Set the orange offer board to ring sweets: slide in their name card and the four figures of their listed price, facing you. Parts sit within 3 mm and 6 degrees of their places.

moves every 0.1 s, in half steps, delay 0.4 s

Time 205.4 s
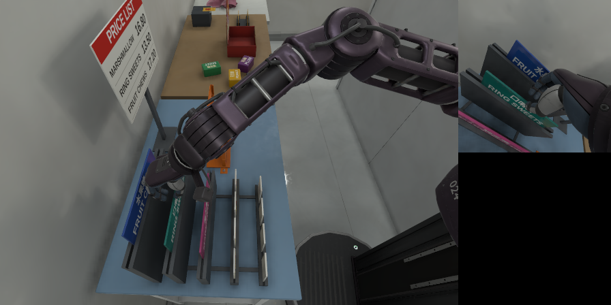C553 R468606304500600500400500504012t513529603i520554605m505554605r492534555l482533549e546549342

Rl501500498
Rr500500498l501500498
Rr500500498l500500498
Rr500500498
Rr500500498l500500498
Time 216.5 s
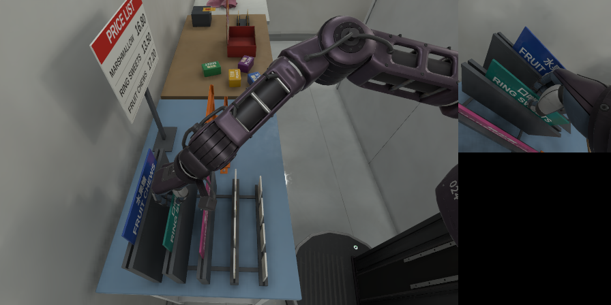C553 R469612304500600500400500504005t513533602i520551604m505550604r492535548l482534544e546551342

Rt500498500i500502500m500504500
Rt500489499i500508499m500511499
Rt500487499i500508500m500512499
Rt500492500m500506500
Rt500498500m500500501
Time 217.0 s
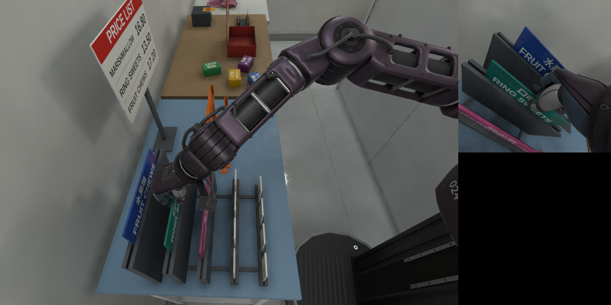C553 R469612304500600500400500504002t513532605i520547606m505547606r492534555l482533550e546551342

hold
hold
R500496498t500501500
R500494496t500505500i500495500m500494499
R500494496
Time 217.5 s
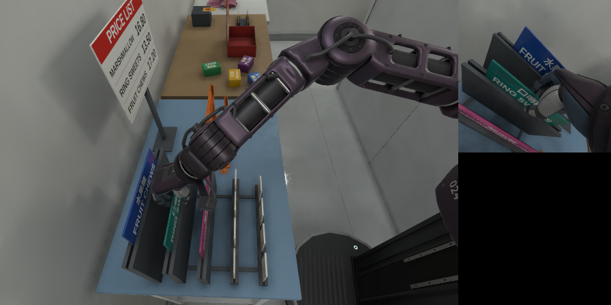C553 R469612304500600500400500504022t513522604i520555605m505557605r492534555l482533550e546551342

Rt500505500i500494500m500494500
Rt500504500i500494500m500495500
Rt500504500i500494500m500495500
Rt500504500i500494500m500495500
Rt500504500i500495500m500495500
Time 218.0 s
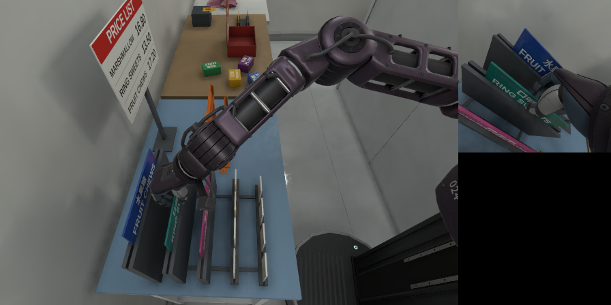C553 R469612304500600500400500504014t513526604i520552606m505552605r492534555l482533550e546551342

Rt500502500m500498500
Rt500505498i499497498m500499498r500500499l500500499
Rt501508497i499496498m500498498r500500497l500500498
Ri499497498
Rt501508498i499495499m500496499l501500498
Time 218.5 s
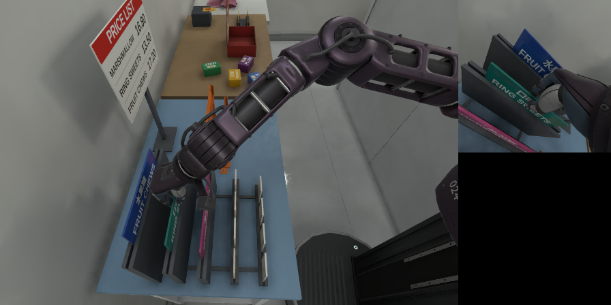C553 R469611304500600500400500504002t513530605i520545606m505545606r492534555l482533550e546551342

R502498498r500500498l501500498
Ri498494498r500500498
hold
Rr500500498l500500498
hold
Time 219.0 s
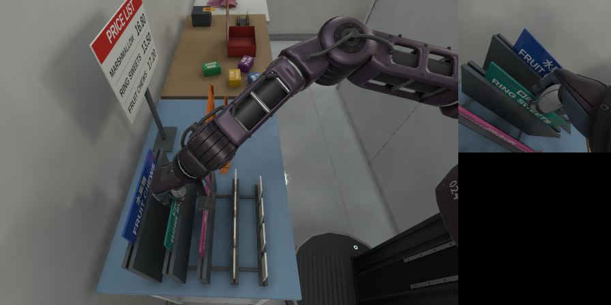C553 R469611304500600500400500504000t513531604i521544606m506544605r492534553l482533548e546551342

hold
R502488498
R502472498
R502448504t501509497i499496498r499501499l500501499
R505434514
R511428541
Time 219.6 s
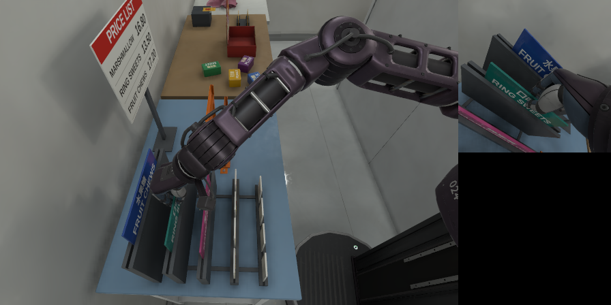C553 R469611304500600500400500504000t513531605i520543606m506544605r492533550l482533545e546551342

R517436573
R522456601498500500500e536474582
R522476613496500502500m499496498r500501499l500501500e541484587
R523490619
R525496618496500502500
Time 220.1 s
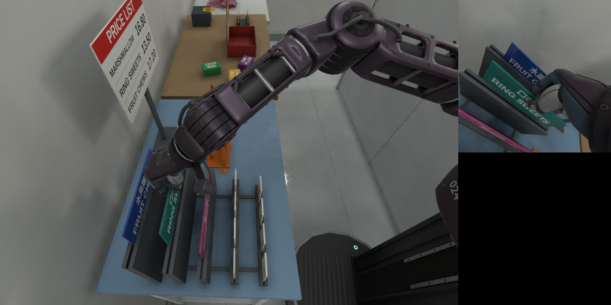C553 R469600307500600500400500504000t513531604i520544606m506544605r491534549l482534544e548546345

R525498616
R525498616496500502500e548512573
R525496614
R525496616498502502500
R525498616
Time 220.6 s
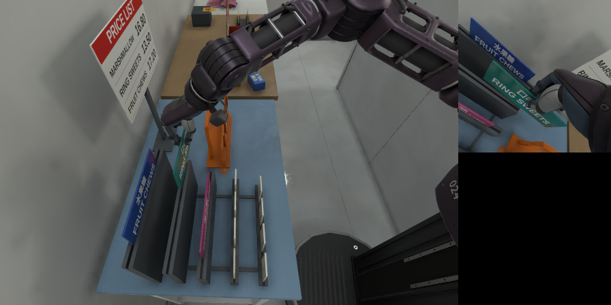C553 R474594334498600498400498504000t513531604i520544606m505544605r491535548l482535544e558543366

R523498617498500500500
R522500611498500500500e537518535
R522504601
R518512577
R512522551
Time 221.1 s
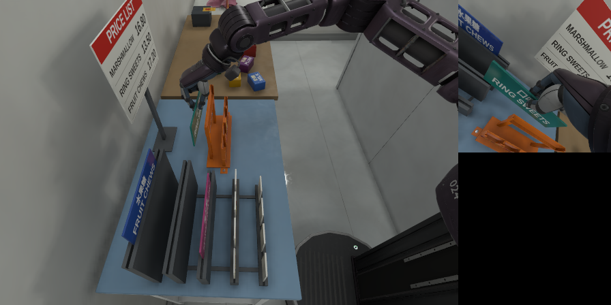C553 R480593363497600496400497504000t513531604i520544606m505544605r491535548l482535544e569547382

R506524526
R503518508
R502510498
hold
hold
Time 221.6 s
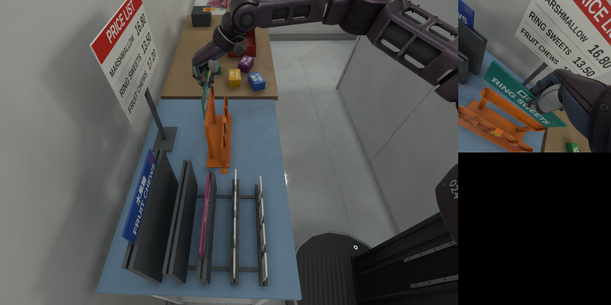C553 R484596385497600495400497504000t513531604i520544606m505544605r491535548l482535544e575552388

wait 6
R502496496
hold
R502498496
hold
hold
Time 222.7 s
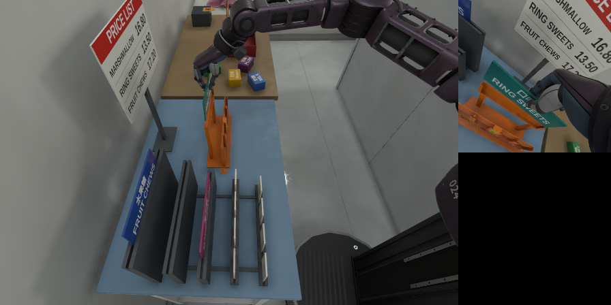C553 R484599386497600495400497504000t513531604i520544606m505544605r491535548l482535544e575554388

R502500496502498500500
R500504494506496500500
R498508494508496499500
R498510494
R500510496
R502512498
R504510500
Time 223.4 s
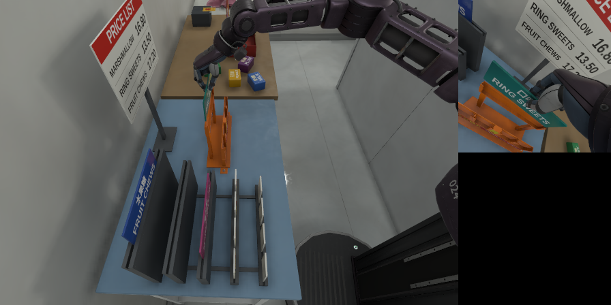C553 R484599386497600496400497503000t513531604i520544606m505544605r491535548l482535544e575554388

R502508502
R502504504
R502504502502500500500
R502506498504500500500
R502510494506500500500
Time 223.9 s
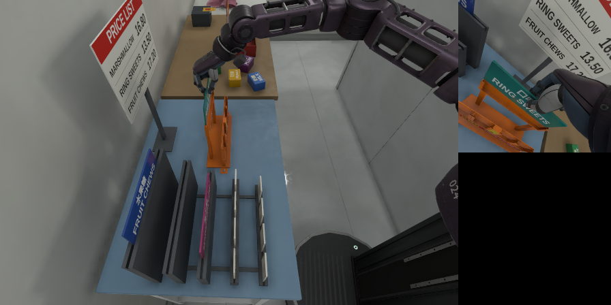C553 R483602386497600498400497502000t513531604i520544606m505544605r491535548l482535544e575555388

R502510494506500500500
R501510492506500500500
R502506494506500500500t500508497i499496499
R502502494
hold
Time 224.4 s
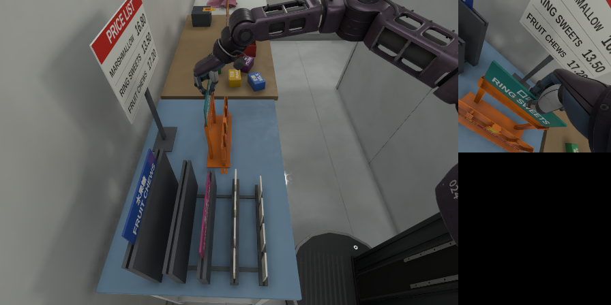C553 R483604386497600500400497502000t513531604i520544606m505544605r491535548l482535544e574555388

hold
R502500498
R504510498
R504520498
R504524498
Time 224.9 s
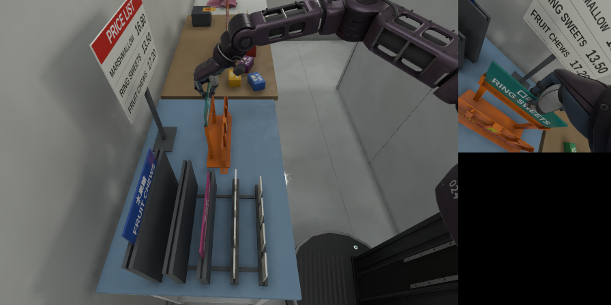C553 R483606386498600504400498502000t513531604i520544606m505544605r491535548l482535544e574555388

R502522498500498502500t500506498i500497499m500497498
R502514498t500502500i500499500m500499500
R502506498t500499500i500501500m500501500
R502500496t500497500i499503500m500503500
Rt500495500i500507501m500505500
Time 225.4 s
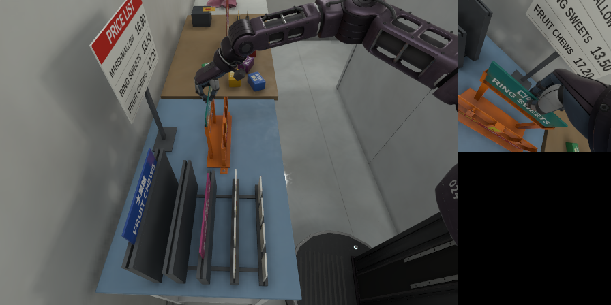C553 R484609386498600504400498502000t513531604i520544606m505544605r491535548l482535544e574557388

Rt500494500i500509499m500507500r500499502l500499502
Rt500498500i500505499r500499505l500499503
Rl500499502
Rr500499503l501498503
Rr500499502l501499503
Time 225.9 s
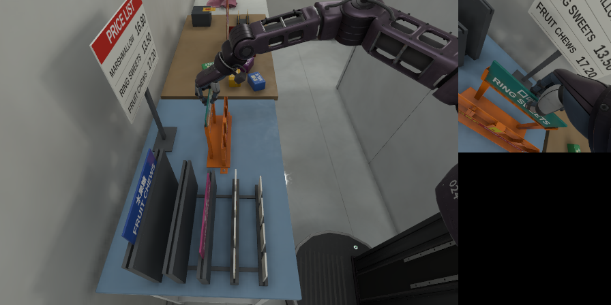C553 R483612386497600504400497501009t513527605i520549607m505548605r491535548l482535544e574558388

Rr500500502
R502498498
Rr500500501l500500501
Rr500500501
hold
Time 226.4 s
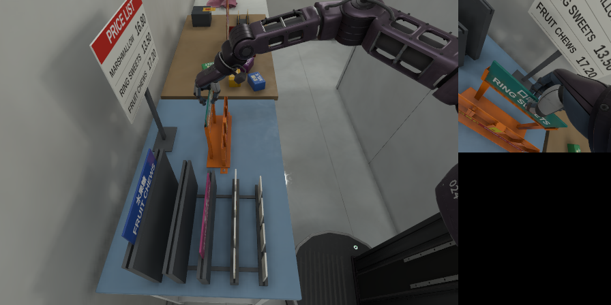C553 R483612386497600504400497501014t513526604i520553605m505552605r492533554l482532549e574558388

hold
hold
hold
hold
R502482498t500497500i500503500m500503500e500486498
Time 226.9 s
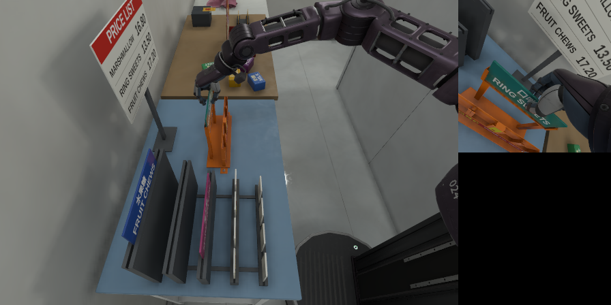C553 R483612386497600504400497501014t513526604i520553605m505552605r492533555l482532550e574558388

R506466494
R520454476
R539456453
R559470431500502498500
R570490417
R573504404498502498500
R565510399496500498500e519484507
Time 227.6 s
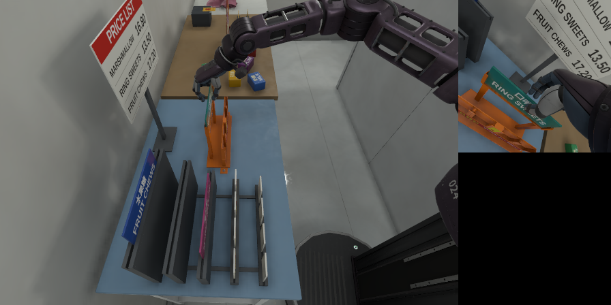C553 R485607384497600504400497501019t512524604i520555605m505555605r492534555l482532550e575554389

R546516392496500496500
R528522386
R511526381498502496500
R503528381
R500536390496502498500e436506453
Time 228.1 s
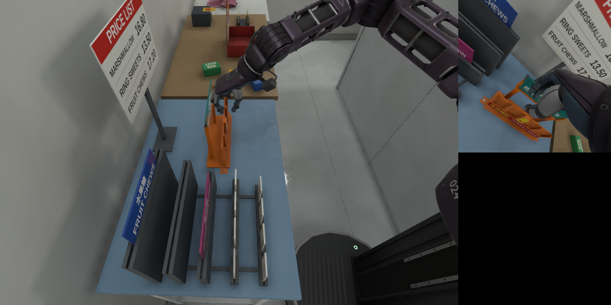C553 R500604365497600503400497503020t512523604i520555605m505555605r492534555l482532550e584549393

R499546402e438512450
R499554430
R499556458
R501544482
R502528494
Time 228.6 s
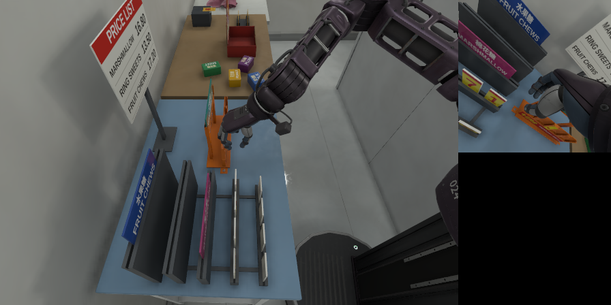C553 R503609340499600501400499504020t512523604i520555605m505555605r492534555l482532550e572548384

R502512498
hold
hold
hold
R500508496t500504499i500498499m500498499
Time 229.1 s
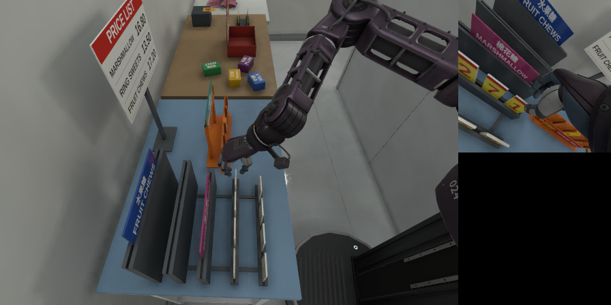C553 R503622328500600500400500504020t512523604i520555605m505555605r492534555l482532550e564554379

R500518496t501508498i499496499m500496498r500500498l501501498
R500530496500498500500t500503500i500499500m500499500r500501500l500501500
R500532498t500504499i500498500m500498500r500500499l500500499
R502528500t500503499i500498500m500498500r500500498l500500498
R502518498t500502501i500496501m500496501r500500501l500500501
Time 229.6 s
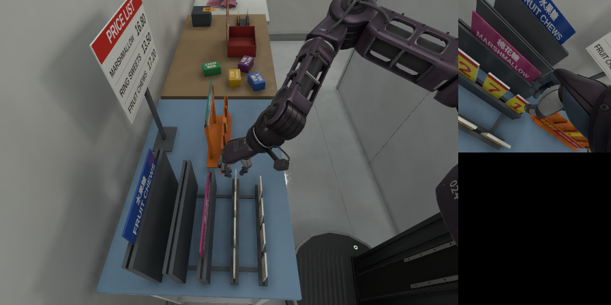C553 R503623328500600500400500504019t512524604i520555605m505555605r492534555l482532550e564555378

R502512498m500496501
Ri500496500m500496500
R502504498t500503500i500493499m500494499
Rt500505500m500495500
R502500498i500495500m500495500
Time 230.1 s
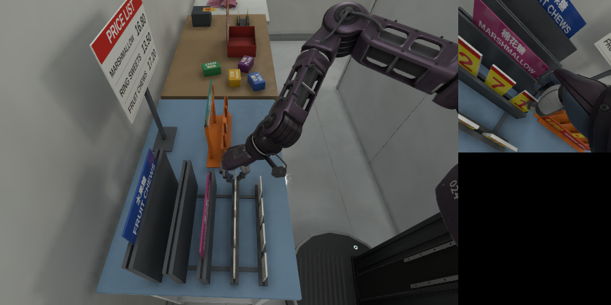C553 R502630328500600500400500503008t513530604i520551606m505550605r492534554l482533549e563559378

Rt500503499i500499500m500500499
Rt501508497i499498499m499498498r500500498l501500498
Ri499498498
Rt501509497i499495498m499495498r500500497
Rm500495498l500500498
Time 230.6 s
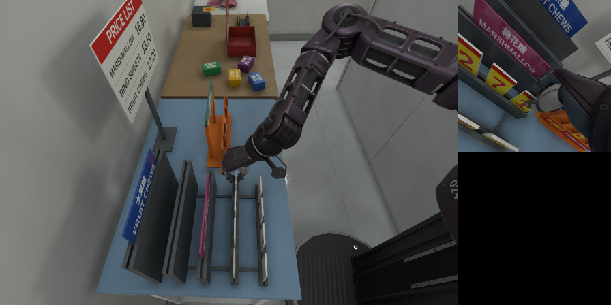C553 R502630328500600500400500503001t513531605i520545606m506545606r492534556l482533550e563560378

Rr500500498
R502492498r500500498l500500498e500490498
R502480498e502478498
R502458498r500500498l500501498e506466500
R500434498e510458501
R500408500
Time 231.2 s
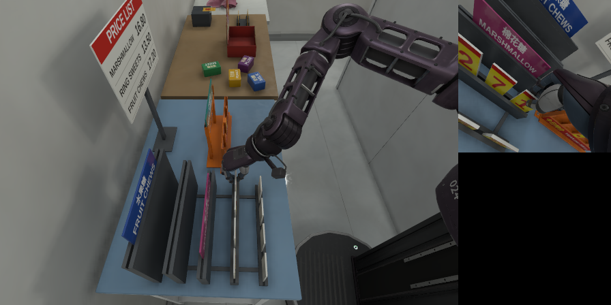C553 R502631328500600500400500503000t513532604i520545605m505545605r492534552l482533547e563560378

R500388502r500501499l500501499
R498392524502500502500
R493416561
R487450597500502502500
R485478617500502502500r500501499e556504546
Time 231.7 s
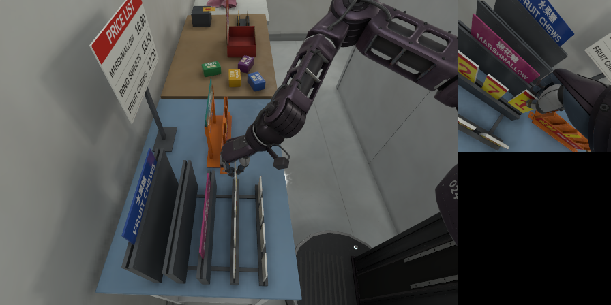C553 R502619328500600500400500503000t513532604i520545605m505545605r492534550l482534545e565552378

R479502618e545516539
R472518606502500502500e530522528
R472536580e511530517
R479550546500500502500e496528506
R487548515
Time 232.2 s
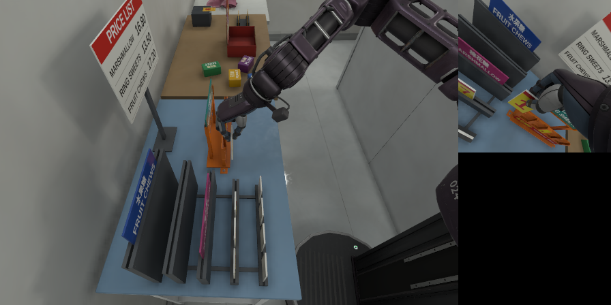C553 R500602345498600500400498504000t513532604i520545605m505545605r492535549l482535544e576545386

R494534500
R498518496
hold
hold
hold
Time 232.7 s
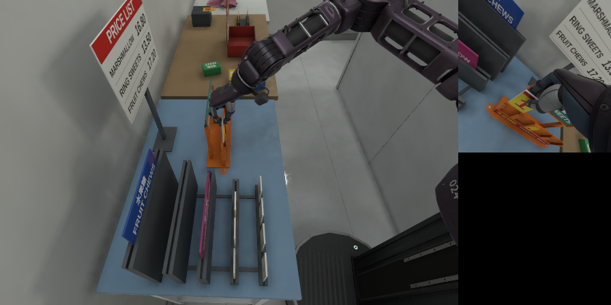C553 R494610362498600500400498504000t513532604i520545605m505545605r492536548l482535544e578551390

hold
R502502498
R502506498500502500500
R502510498
R502510498
R502510498
R502510498
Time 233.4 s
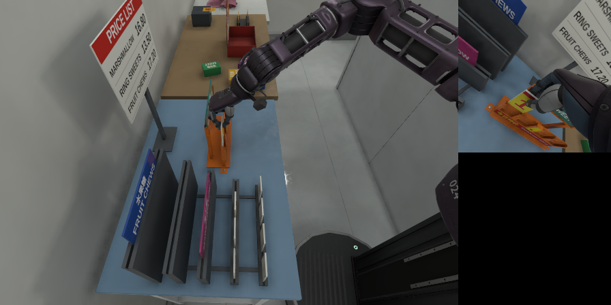C553 R494613362497600500400497504000t513532604i520545605m505545605r492536548l482535544e577552389

R500510498
R500510498
hold
hold
hold
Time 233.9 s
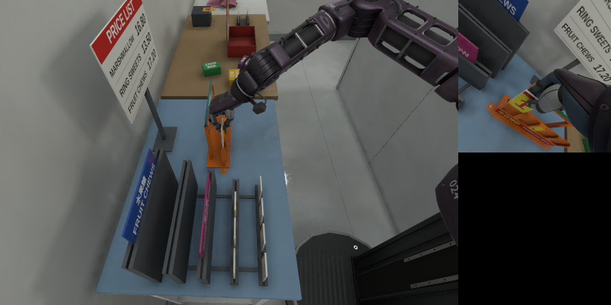C553 R494616362497600500400497505000t513532604i520545605m505545605r492536548l482535544e577554389

R504512496500500506500
R504526496501500510500
R504540498499500510500
R504544498499500508500
R504540498500500506500
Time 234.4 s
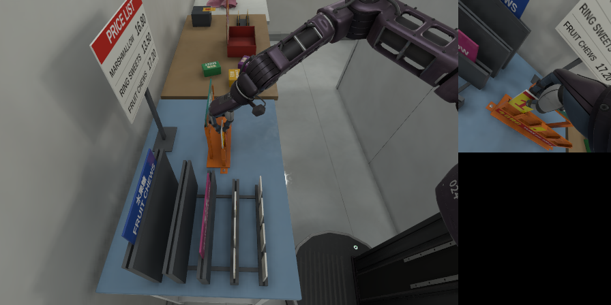C553 R494617362497600500400497505000t513532604i520545605m505545605r492536548l482535544e576555389

R502530498t501506499m500497499
R502516498500500506500t500502500i500499500m500499500
R502508498501500508500t500499500i500501500m500501500
R506502498501500514500t500497500i500503500m500503500
R506502498501500516500t500495500i500505500m500505500
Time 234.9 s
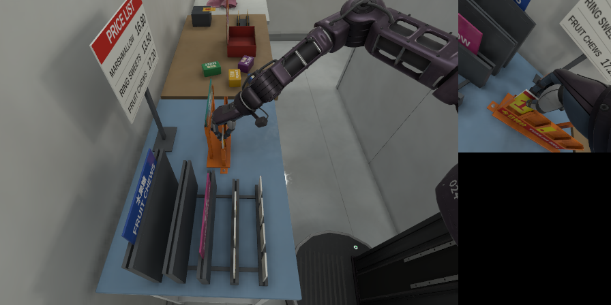C553 R494625362491600500401491505000t513532604i520545605m505545605r492536548l482535544e577561391

R504500498501500512500t500495500i500507500m500506500r500498502l500500501
R502498498500500506500t500497500i500505500r500498503l500498504
Rr500498503l500499503
Rr500500505l500500502
Rr500501503l500500501
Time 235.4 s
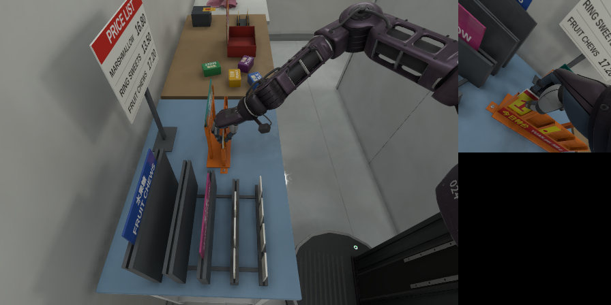C553 R494629362483598501402483505006t513529605i520548606m506548605r492536548l482535544e579565392

Rr500501503l500500501
R502488498l501499503
R502472498e504480502
R513454483t500497500i499503500m500503500e508472503
R533440461e517464507
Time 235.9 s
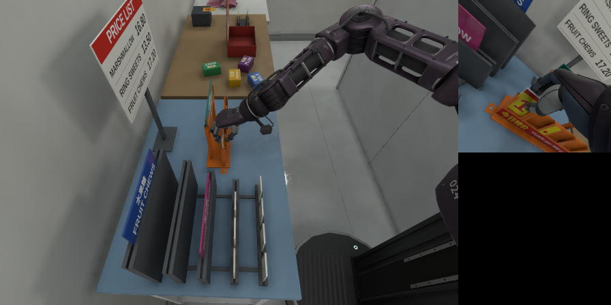C553 R494629362480598501402480505014t513526605i520552606m506552605r492534554l481534547e580566393

R549444432500500496500
R557462407499500490500i500501500
R556484388499500486500
R551498382499500484500
R547504380499498484500e441484456
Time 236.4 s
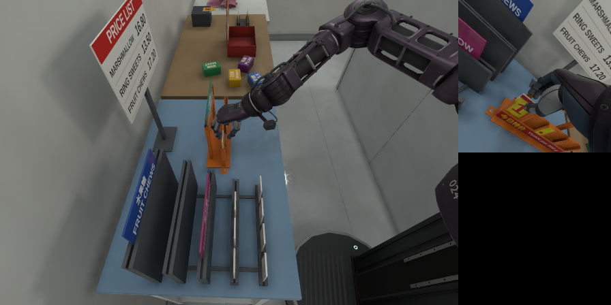C553 R497621359480598501402480505018t513524605i520555606m506555605r492534555l482533550e582561394

R547506380499498484500e434482445
R547512384501498484500e431490439
R544526390501500486500e431504433
R535544411499500488500e439502432
R524560442e456512449
